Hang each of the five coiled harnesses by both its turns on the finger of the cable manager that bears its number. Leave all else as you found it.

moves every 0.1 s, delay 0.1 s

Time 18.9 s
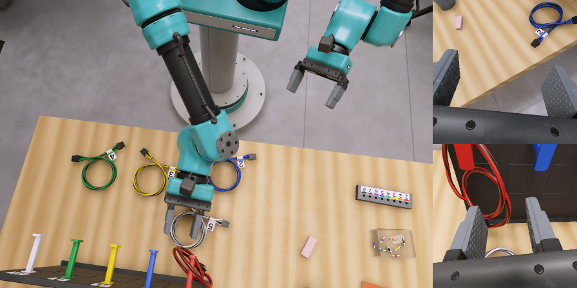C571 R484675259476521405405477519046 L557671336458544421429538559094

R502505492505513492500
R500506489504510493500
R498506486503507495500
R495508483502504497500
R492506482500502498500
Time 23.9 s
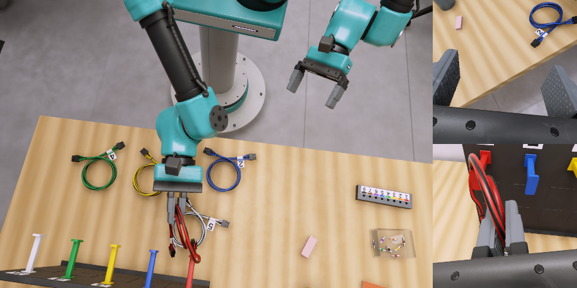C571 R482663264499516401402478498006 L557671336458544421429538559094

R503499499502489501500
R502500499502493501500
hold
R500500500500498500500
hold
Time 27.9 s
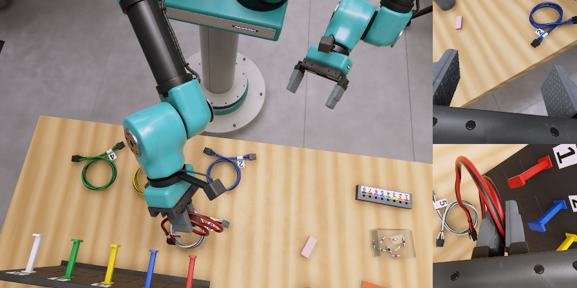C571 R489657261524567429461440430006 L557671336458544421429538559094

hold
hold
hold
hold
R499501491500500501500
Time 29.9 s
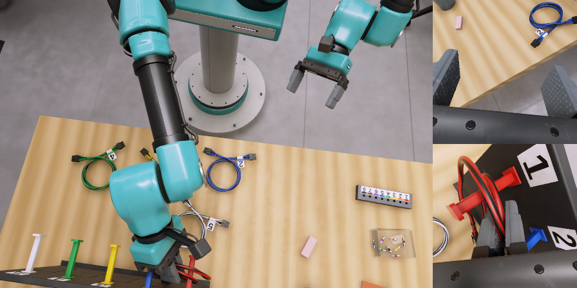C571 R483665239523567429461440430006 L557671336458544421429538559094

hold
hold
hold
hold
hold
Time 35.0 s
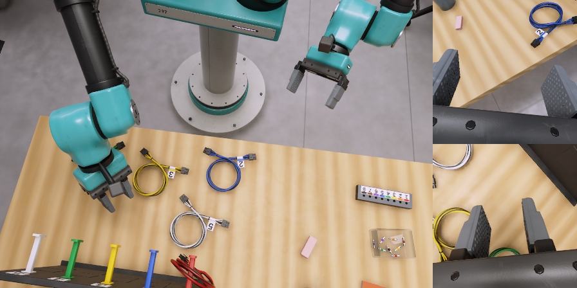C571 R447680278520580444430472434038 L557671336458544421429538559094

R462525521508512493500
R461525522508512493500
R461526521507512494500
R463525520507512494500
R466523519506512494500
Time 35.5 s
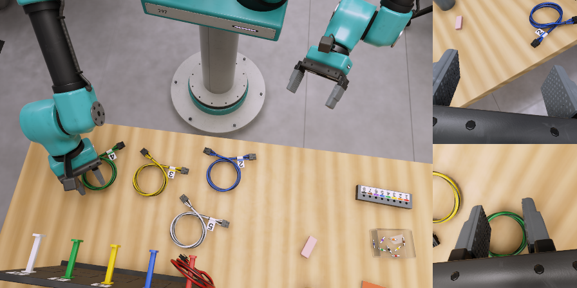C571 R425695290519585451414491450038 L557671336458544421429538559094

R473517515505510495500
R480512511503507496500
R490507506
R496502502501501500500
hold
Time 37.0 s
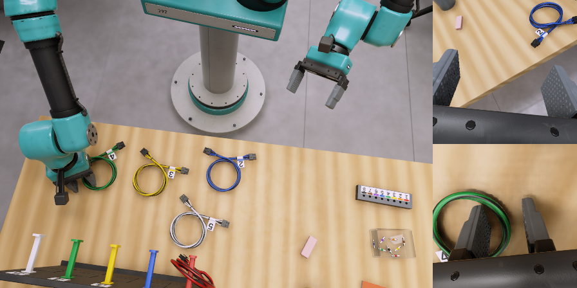C571 R414716294512595470407500463038 L557671336458544421429538559094

hold
R500504500
hold
hold
hold
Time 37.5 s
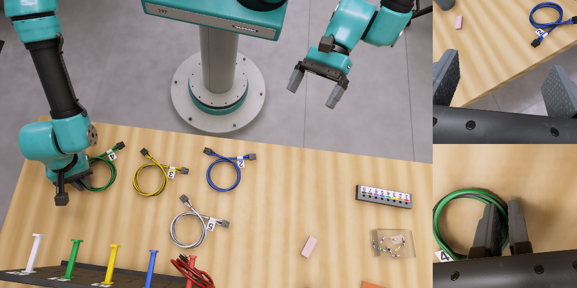C571 R413716294512595471407500462009 L557671336458544421429538559094

R502504500
hold
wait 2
R502493500497498499500
R503482499494497499500
R503469499491497499500
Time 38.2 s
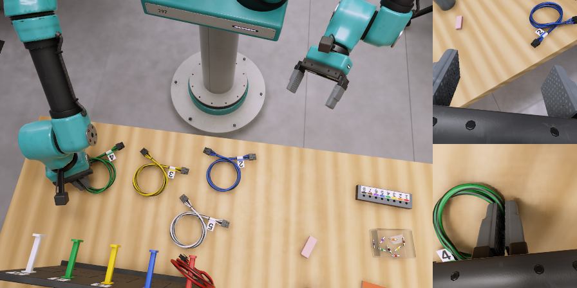C571 R414715294513594469408500461006 L557671336458544421429538559094

R503461499489496500500
R503456499488495500500
R504456498487495500500
R506458495486495501500
R508460493485495501500
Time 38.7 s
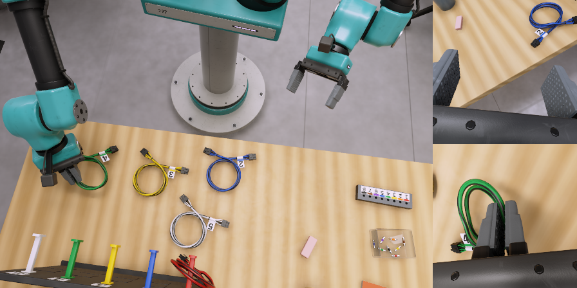C571 R416694293516586451411491455006 L557671336458544421429538559094

R509464491485495502500
R509466489484496503500
R511469486484496504500
R511472485485496505500
R512474484485496505500
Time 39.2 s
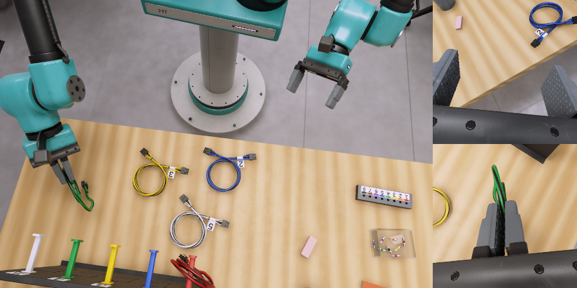C571 R421674288517569430416473453006 L557671336458544421429538559094

R514475484484497505500
R514477483484497505500
R514479482484497506500
R514480482484498506500
R513482482485500506500
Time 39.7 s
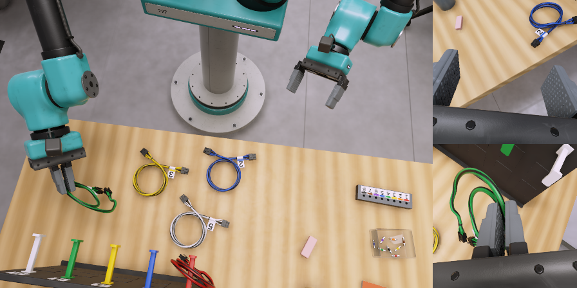C571 R428661278516548414423451459006 L557671336458544421429538559094

R512484484486501507500
R511486486488501507500
R508489489491501505500
R505493493494502503500
hold
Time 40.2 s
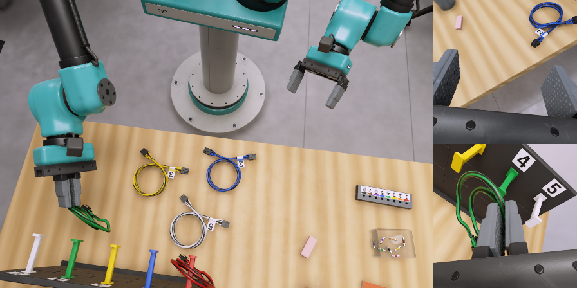C571 R434653270511528405430434473006 L557671336458544421429538559094

R501499499499500500500
hold
hold
hold
hold
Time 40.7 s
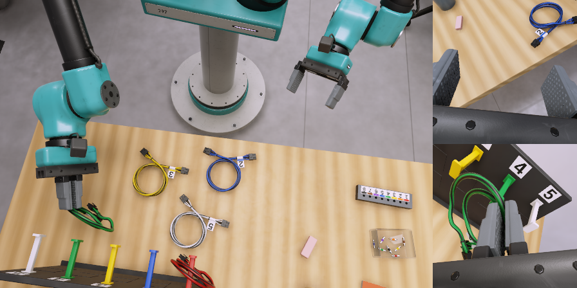C571 R435652269510525404430433475006 L557671336458544421429538559094

hold
hold
hold
hold
hold
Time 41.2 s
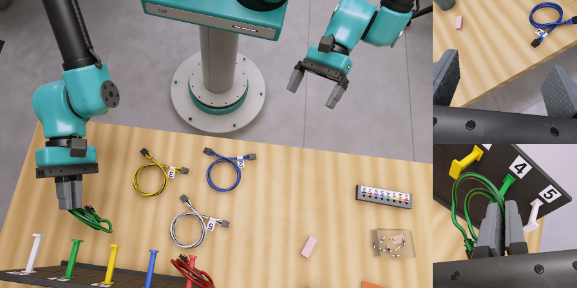C571 R435652269510525404430433475006 L557671336458544421429538559094

hold
R497500488
R495499476
R495500469
R495500469
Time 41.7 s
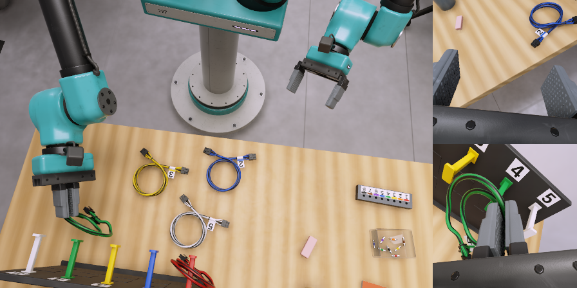C571 R433652264510525404430433475006 L557671336458544421429538559094

R492505474
R489508483
R487511493
R488513501
R492513506
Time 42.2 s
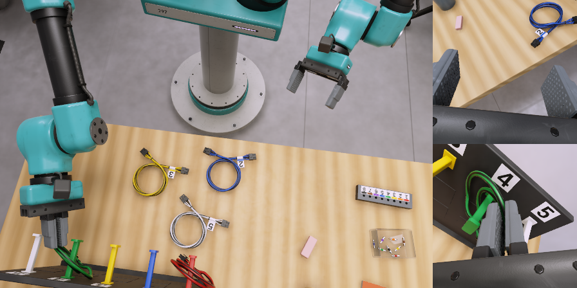C571 R429655253510526404430433475006 L557671336458544421429538559094

R495513508
R499510508
R503509506500500501515
R503506504
hold
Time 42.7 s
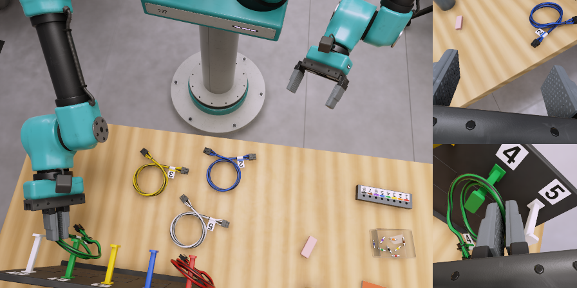C571 R427661256510525404431432475011 L557671336458544421429538559094

R500500500
hold
hold
hold
hold
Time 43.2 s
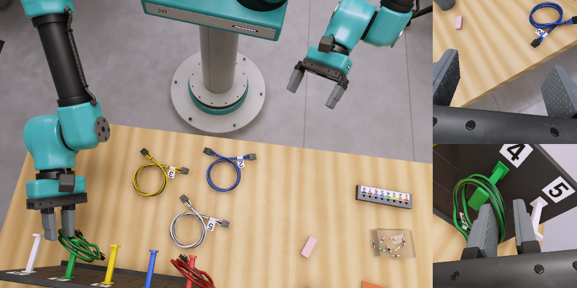C571 R427662257509525404431432475021 L557671336458544421429538559094

hold
hold
hold
hold
hold
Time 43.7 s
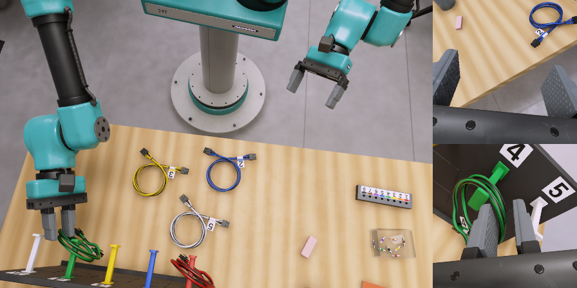C571 R427662257509525404431432475021 L557671336458544421429538559094

hold
hold
R500501512
R499502524
R499504531501502499500
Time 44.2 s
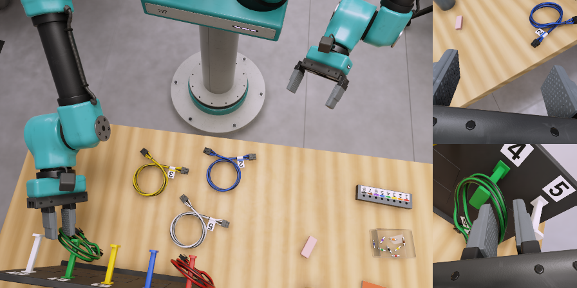C571 R427662259509525404431432475021 L557671336458544421429538559094

R502509532502504498517
R505513527504508497500
R507518519506512496500
R510520514508513495500
R510521512509512494500
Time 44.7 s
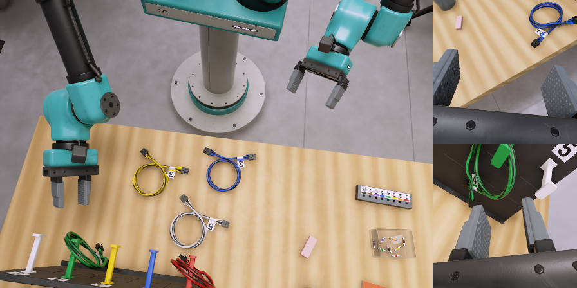C571 R428667274499530405425436481038 L557671336458544421429538559094

R510521511509512493500
R510521512510512493500
R511519512510511492500
R510519511510510491500
R510519511510509491500
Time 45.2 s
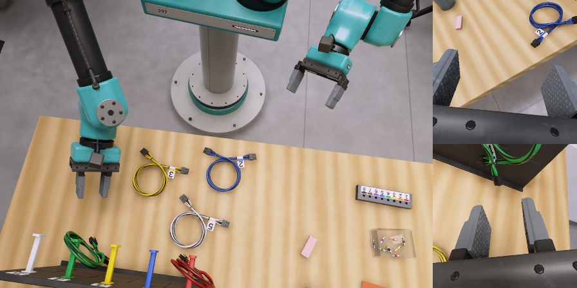C571 R434679281483547414414450490038 L557671336458544421429538559094

R509518511510509491500
R509518511511508490500
R509518511511507489500
R510518511510507488500
R510517511510507488500
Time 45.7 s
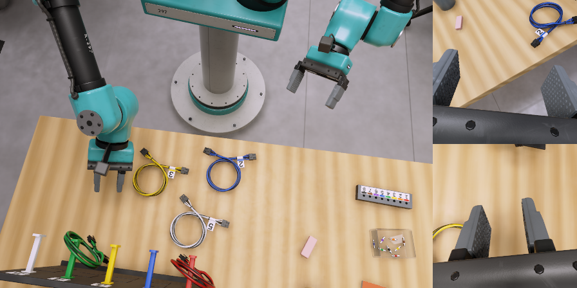C571 R439689287480567428405468496038 L557671336458544421429538559094

R509517511510506488500
R509516510509505488500
R509515510509505488500
R508513509508504489500
R506511507507503491500
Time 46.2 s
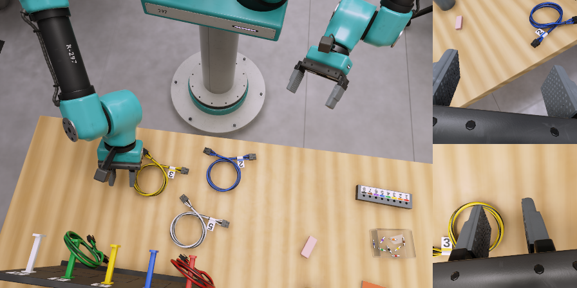C571 R445698293489582443401490504038 L557671336458544421429538559094

R504509506505503493500
R503505504502502496500
R501502501501500498500
hold
hold
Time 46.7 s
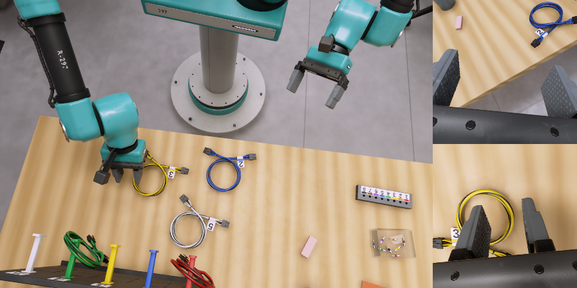C571 R447701295496587450400500508038 L557671336458544421429538559094

R500507500503500500500
R499514501507500500500
R499522501510500500500
R499524500510500500500
R500524499508500499500
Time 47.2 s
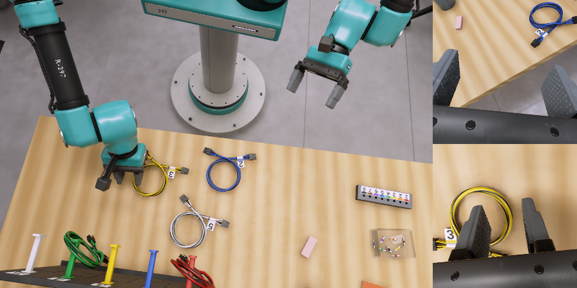C571 R447707296497591459400500507038 L557671336458544421429538559094

R500518498505500499500
R499513499503500500500
R499507500
hold
hold
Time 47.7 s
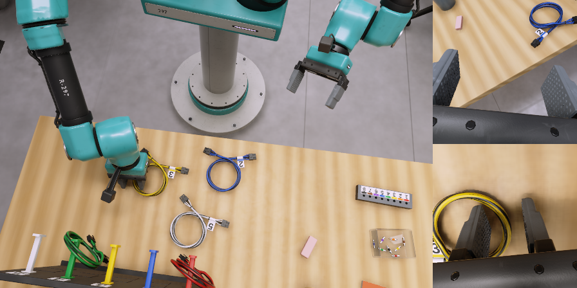C571 R447716295497594467400500507038 L557671336458544421429538559094

R500500500500500500462
R500501500
hold
hold
hold
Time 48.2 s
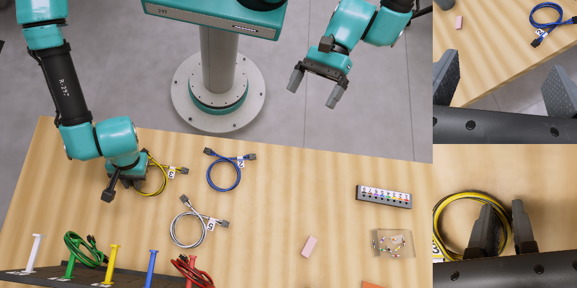C571 R447716295497594467400500507014 L557671336458544421429538559094

hold
hold
hold
R501492499498499502500
R501481499496498505500
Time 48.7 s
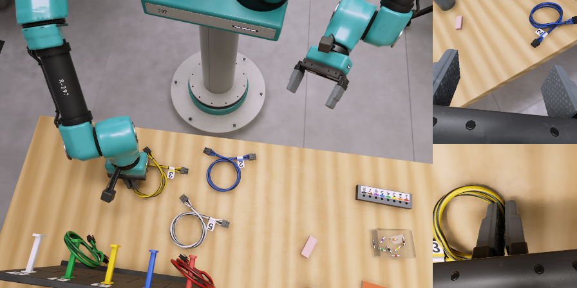C571 R447716295498594467400500507006 L557671336458544421429538559094

R501469499493496508500
R502463498491495509500
R502458497489495510500
R502458497489494511500
R502460495488494511500
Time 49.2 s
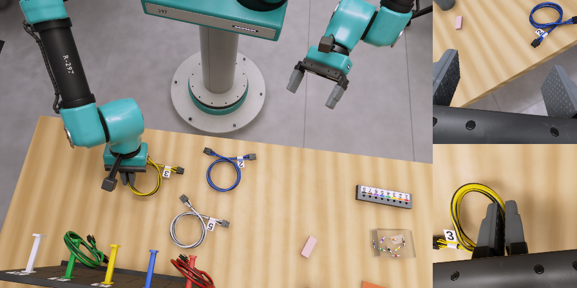C571 R448699294488588453401487501006 L557671336458544421429538559094

R502464493488494510500
R502468491488494510500
R501471490488494510500
R502472489488493509500
R502474488488492509500
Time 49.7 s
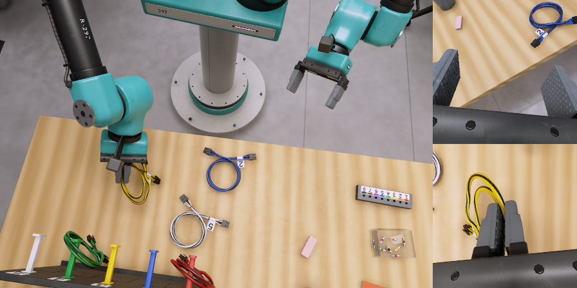C571 R448680290480571433405468494006 L557671336458544421429538559094

R503475487487492509500
R503477486487492508500
R503478485488491508500
R503479484489490508500
R504480483489489507500
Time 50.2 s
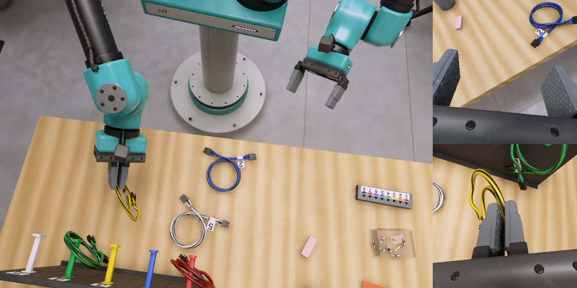C571 R450667283483551416413452488006 L557671336458544421429538559094

R504481483489489507500
R503481482489489507500
R503482482490488506500
R504484482492488506500
R503486484493489506500
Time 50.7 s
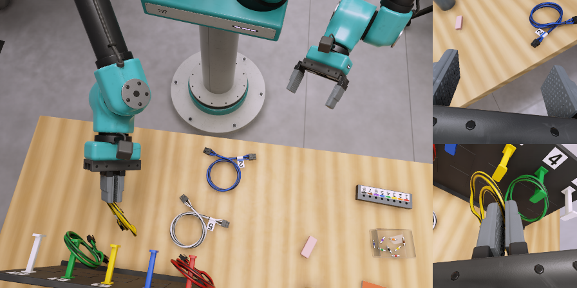C571 R452656273498532405423439481006 L557671336458544421429538559094

R502489488494492504500
R502493493496495502500
R501496497498497502500
hold
hold
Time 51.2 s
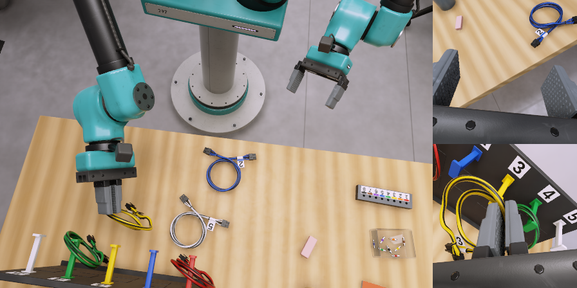C571 R453651267509525404431432476006 L557671336458544421429538559094

hold
hold
hold
hold
hold
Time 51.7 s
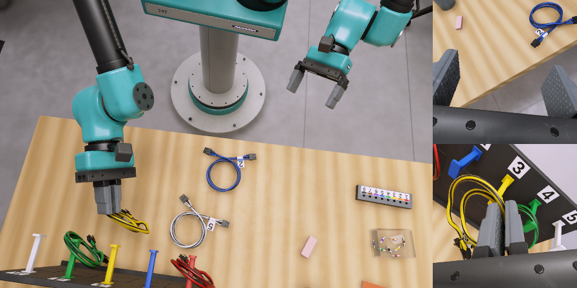C571 R453651267509525404431432476006 L557671336458544421429538559094

hold
hold
hold
hold
hold
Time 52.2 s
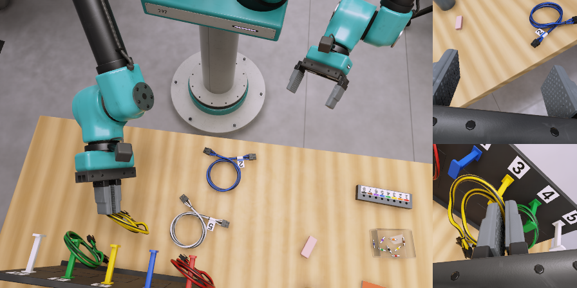C571 R453651267509525404431432476006 L557671336458544421429538559094

R498500488
R496501475
R495502469
R495500469
R492504474
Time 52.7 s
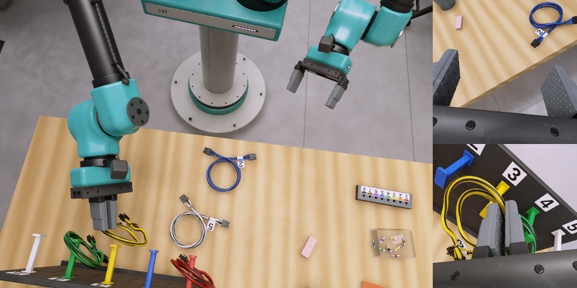C571 R452651258509525404431432476006 L557671336458544421429538559094

R489509482499501500500
R488511492
R490512500
R492513506
R495512508
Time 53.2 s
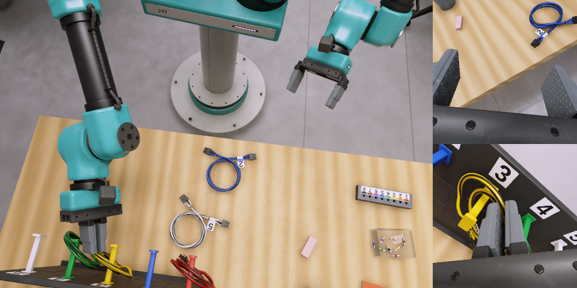C571 R446656251509525403431432476006 L557671336458544421429538559094

R499511508
R502511507500500500515
R503507504
hold
hold
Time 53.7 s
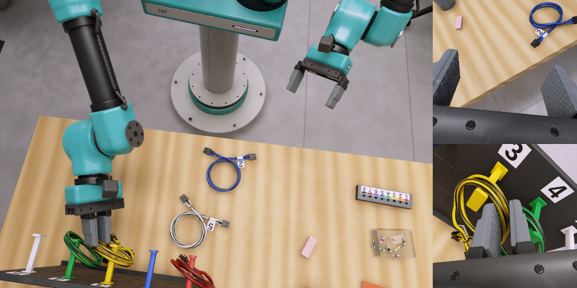C571 R446662254509524403431432477018 L557671336458544421429538559094

hold
hold
hold
hold
hold
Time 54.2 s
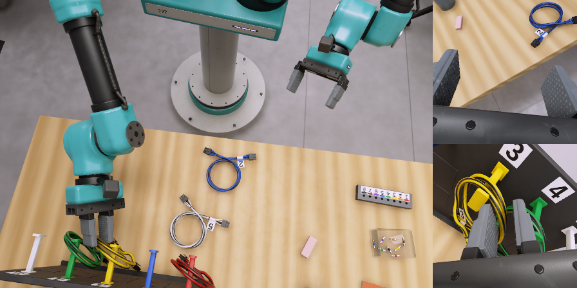C571 R446662254509524403431432477021 L557671336458544421429538559094

hold
hold
hold
hold
hold
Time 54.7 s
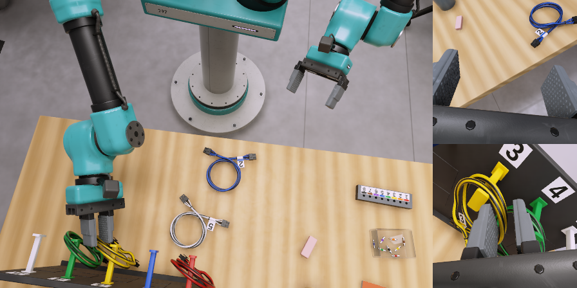C571 R446662254509524403431432477021 L557671336458544421429538559094

hold
hold
hold
R499501513
R499503525
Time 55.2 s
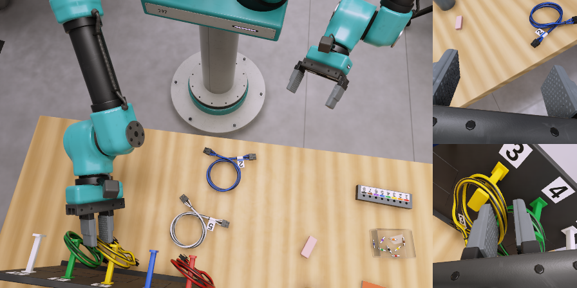C571 R446662254509524403431432477021 L557671336458544421429538559094

R501505530501503498500
R504510528502506496517
R508514517502511494500
R512519504503514493500
R515520499505514492500
